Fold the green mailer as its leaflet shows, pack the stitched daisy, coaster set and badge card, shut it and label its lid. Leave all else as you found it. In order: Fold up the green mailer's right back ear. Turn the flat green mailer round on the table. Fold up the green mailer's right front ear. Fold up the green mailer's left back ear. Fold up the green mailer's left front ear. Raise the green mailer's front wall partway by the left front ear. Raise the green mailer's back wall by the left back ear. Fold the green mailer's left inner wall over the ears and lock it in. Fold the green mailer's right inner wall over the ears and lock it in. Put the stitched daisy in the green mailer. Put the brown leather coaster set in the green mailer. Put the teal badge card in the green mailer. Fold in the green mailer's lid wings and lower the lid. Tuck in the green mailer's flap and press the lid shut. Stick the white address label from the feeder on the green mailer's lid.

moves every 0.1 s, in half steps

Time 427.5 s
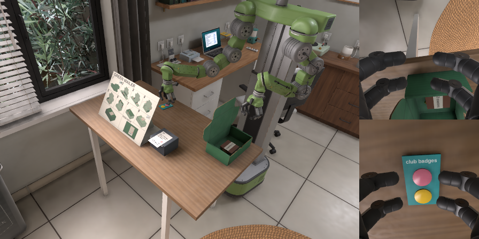C537 R493729603501600500559499420044t519470631i518530630m482530631r482471630e565672628 L621710545489599492559500419030t519523631i518477631m482477631r482523631e698672572

hold
hold
R501500499t500502500m500499500
R494514489500496500500i500499500r500501500
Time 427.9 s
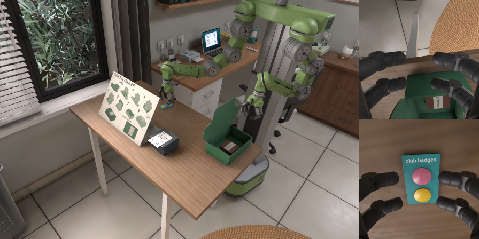C537 R493729603500600500559500420044t519470631i518530630m482530631r482471630e565672628 L622710545489599492559500419030t519523631i518477631m482477631r482523631e698672572

R486528480500492500500t500504499i500495499m500495499r500504499
R488532484t500502500i500498500m500498500r500502500
R495528493t500501499i500498499m500497499r500502499
R500520500t500504499i500494498m500493498r500507498
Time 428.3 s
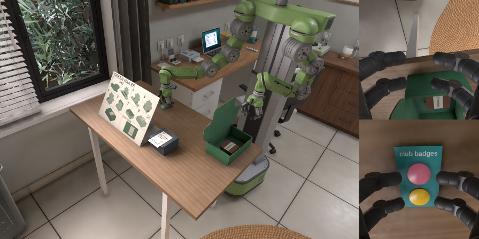C537 R490735600501600500562499422038t519473630i518527630m482527630r482473630e562672626 L621710545489599492559500419030t519523631i518477631m482477631r482523631e698672572

R503512503t500499500i500499500m500498500r500501500
R503504500t500502499i500495499m500495499r500505499
R503502500t500498501i500502502m500504502r500497502
Rm500504501
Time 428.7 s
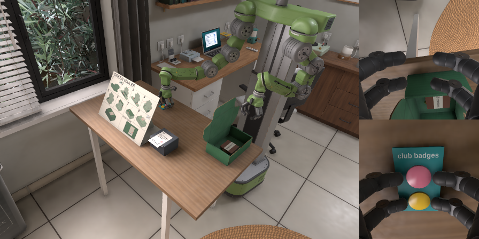C537 R490737600501600500562500422033t519475629i518523629m482522629r482477629e562672626 L622710545489599492559500419030t519523631i518477631m482477631r482523631e698672572

Rt500501501i500499501m500499501r500501501
Rt500506501i500496501m500496501r500504501
hold
Ri500495500m500495500r500504500
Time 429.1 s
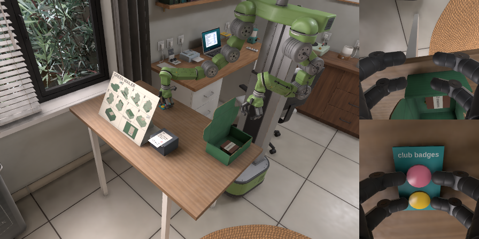C537 R490736600500600500562500422027t519479630i518521630m482521630r482479630e562672626 L622710545489599492559500419030t519523631i518477631m482477631r482523631e698672572

Rt500503500i500495500m500495500r500505500
Rt500497500i500500501m500500501
Rt500500499i500496498m500496498r500504498
Rt500501498i500495497m500495497r500505497
hold
Rm500495498r500505498
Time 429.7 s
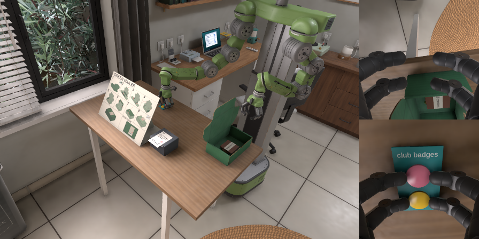C537 R490737600500600500562500422025t519479630i518519630m482519630r482479630e563672626 L622710545489599492559500419030t519523631i518477631m482477631r482523631e698672572

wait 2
R501490501
R503474503
R507446498t500502499i500495498r500506498
R518424495t500503499m500494498r500507498
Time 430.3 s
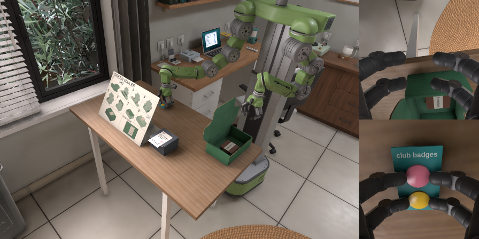C537 R491731600500600500562500422024t519479630i518519630m482519630r482480630e563671626 L621710545489599492559500419030t519523631i518477631m482477631r482523631e698672572

R547428483i500494498m500493497r500508497
R576444474500502500500t500504498i500493497m500492496
R593456467501504499500t500505498i500492497m500491496r500509496
R594460466r500510495
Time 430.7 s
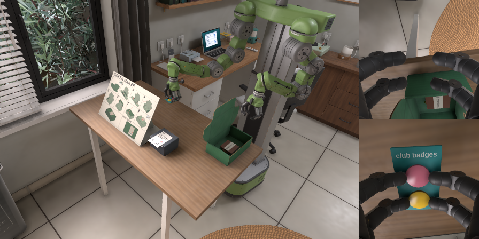C537 R504719595499600500561500421024t519479630i518519630m482519630r482480630e573672627 L622710545489599492559500419030t519523631i518477631m482477631r482523631e698672572

R594462466501502499500t500506497i500491496m500489495r500511495
R597464468500502497500t500507497i500490495r500512494
R601468477499502499500i500489495m500488494
R601476488499502499500
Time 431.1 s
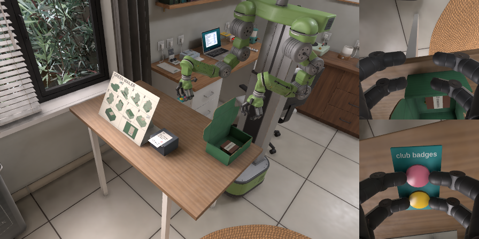C537 R524711589499600499560500420024t519479630i518519630m482520630r482480630e587673629 L622710545489599492559500419030t519523631i518477631m482477631r482523631e698672572

R603484501499502501500
R607492509497500503500
R610496514496500502500
R607496517496500502500
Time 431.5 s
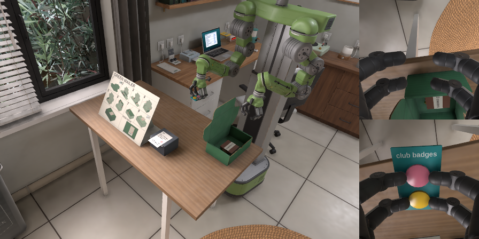C537 R546709591496600497559500420024t519479630i518519630m482519630r482480630e603675639 L622710545489599492559500419030t519523631i518477631m482477631r482523631e698672572

R607498517497500503500
R600500516497500503500
R564500512
R524500506499500499500
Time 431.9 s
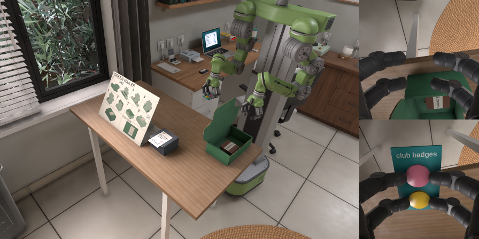C537 R565708594492600495559500419024t519479630i518519630m482519630r482480630e615677652 L622710545489599492559500419030t519523631i518477631m482477631r482523631e698672572

hold
hold
hold
hold
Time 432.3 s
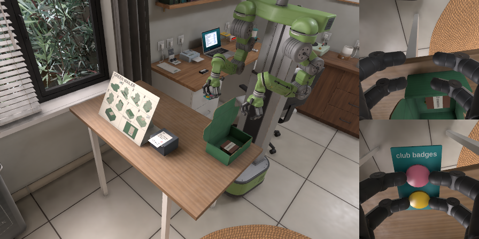C537 R565708594493600495559500419024t519479630i518519630m482519630r482480630e615677652 L622710545489599492559500419030t519523631i518477631m482477631r482523631e698672572

B499502499
B497506494
B495513487
B493521480
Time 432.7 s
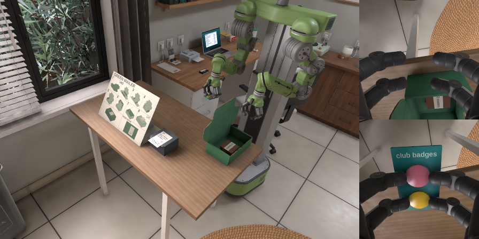C537 R567708595493600494558499418024t519479630i518519630m482519630r482480630e618677651 L622710545489599492558499418030t519523631i518477631m482477631r482523631e700672570

B490529474
B487535467
B485542461
B483547455
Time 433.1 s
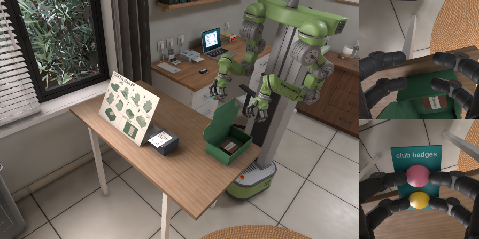C537 R578708594493600495550500413024t519479630i518519630m482519630r482480630e634677645 L629710539488599493550500413030t519523631i518477631m482477631r482523631e708672557

B482553451
B481557447
B480561443
B479564440
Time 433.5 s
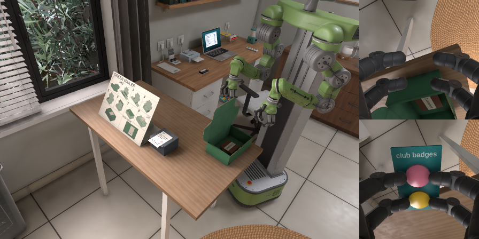C537 R596708590492600496536499407024t519479630i518519630m482519630r482480630e659677633 L638710528487599495536500407030t519523631i518477631m482477631r482523631e718672534

B478567437
B477569436
B477570435
B478569435
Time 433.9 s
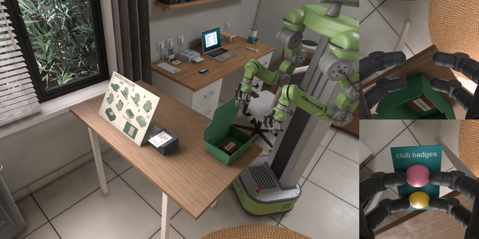C537 R617708582491600498518500402024t519479630i518519630m482519630r482480630e687677612 L646710513486599497518500402030t519523631i518477631m482477631r482523631e727672504

B478568435
B478567437
B479565440
B480561443
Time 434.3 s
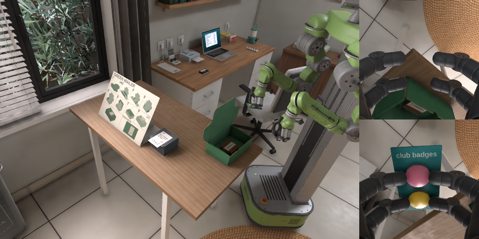C537 R637707572491600500499500400024t519479630i518519630m482519630r482480630e710677589 L652710499486599500498500400030t519523631i518477631m482477631r482523631e728673475

B479562450
B483562459
B494561458
B494547454
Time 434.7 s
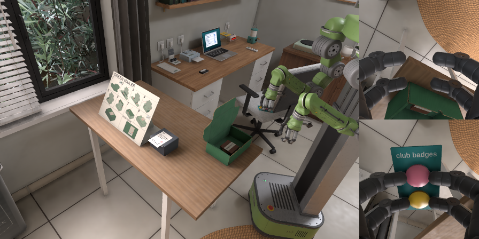C537 R650709564491600499484497401024t519479630i518519630m482519630r482480630e720677566 L656709493485599500479497402030t519523631i518477631m482477631r482523631e731673455

L482512423 B492536462
L497500455499480499500 B489528471
R522504520 L502496480494480500500 B489518478
L495502488494486500500 B492509486
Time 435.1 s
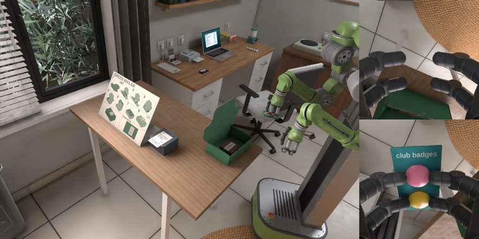C537 R656707551491600502476500403024t519479630i518519630m482519630r482480630e729677552 L654709477486599504475500403030t519523631i518477631m482477631r482523631e728672440

B496503494
B499503496
L479510463501490496500 B500510493
L485506463500486497500 B500521485
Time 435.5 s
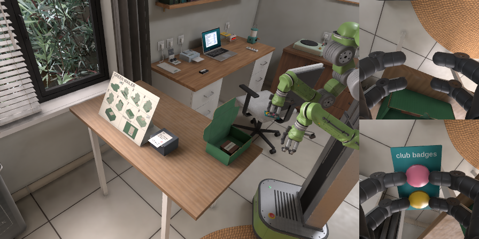C537 R656708551491600502474499403024t519479630i518519630m482519630r482480630e730677549 L653710477487599503472499404030t519523631i518477631m482477631r482523631e728672438

L488506463 B498531478
R497500492 L486506461499486499500 B498540471
L482506460500484497500 B498548465
L481508462 B499555460
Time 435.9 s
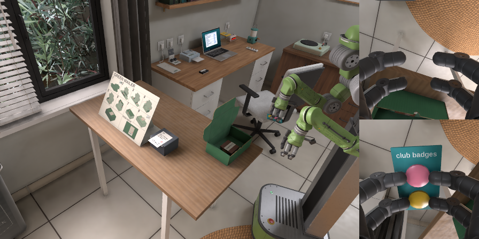C537 R658708540491600502466499406024t519479630i518519630m482519630r482480630e730677533 L649709467487599503465499406030t519523631i518477631m482477631r482523631e720672423

L479508466 B499560456
L480506469500486500500 B499565453
Rt500508496m500488495r500513494 B499568450
L500508484 B504579438
